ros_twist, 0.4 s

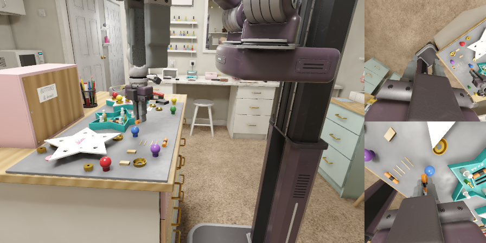R 421 -4 83, -1 0 -100, 88 -48 -1, 13. L 292 428 329, 1 0 -100, 63 -78 0, 41. Base. Camera 227 734 348, 5 -94 -35, -100 -6 2

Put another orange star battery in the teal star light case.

right_twist: {linear: {x: 0.164, y: -0.166, z: 0.014}, angular: {x: 0.00, y: -0.02, z: -1.18}}
right_gripper: {position: 0.008}
left_twist: {linear: {x: 0.001, y: 0.000, z: 0.000}, angular: {x: 0.00, y: 0.00, z: 0.00}}
left_gripper: {position: 0.042}
cmd_vel: {linear: {x: 0.000, y: 0.000}, angular: {z: 0.000}}
